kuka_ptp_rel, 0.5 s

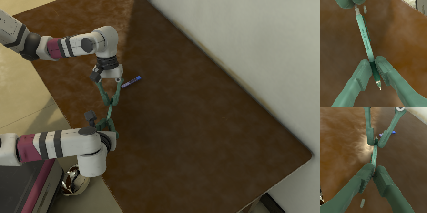R joints 48 -12 43 58 -79 95, 486 122 84, -14 87 -48, 99 15 -1, 2. L joints 20 17 96 44 -102 -66, 468 227 65, 12 -43 -90, -99 -14 -7, 9. Torso joints 521. Camera 759 -431 934, -12 60 -79, 98 20 1

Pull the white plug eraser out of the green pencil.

R: PTP_REL {A1 -1.37, A2 1.04, A3 3.11, A4 0.07, A5 -2.03, A6 1.01}
R: GRIP(0.0)
L: PTP_REL {A1 -0.01, A2 0.04, A3 -0.02, A4 0.05, A5 0.03, A6 -0.01}
L: GRIP(0.2)
